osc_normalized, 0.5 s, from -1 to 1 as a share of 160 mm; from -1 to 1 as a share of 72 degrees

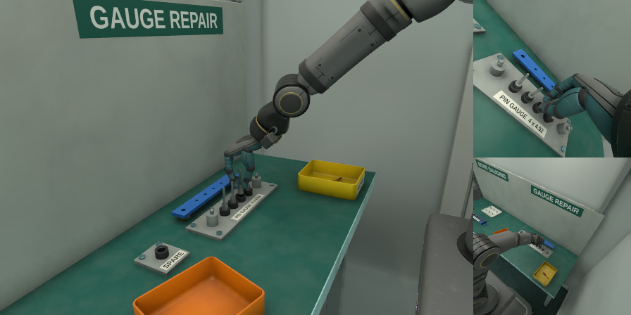R 525 0 849, 0 0 -100, 100 0 0, 4, tips 12 30 105, 20 46 106, 5 47 105. Base. Camera 199 552 1142, 48 -80 -35, -86 -51 -3

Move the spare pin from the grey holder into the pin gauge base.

[-0.002, 0.003, -0.040, 0.000, 0.000, 0.000, 1.00, 0.000, 0.000, 0.000, 0.000, 0.000, 0.000, 0.000, 0.000, 0.000, 0.000, 0.000, 0.000]
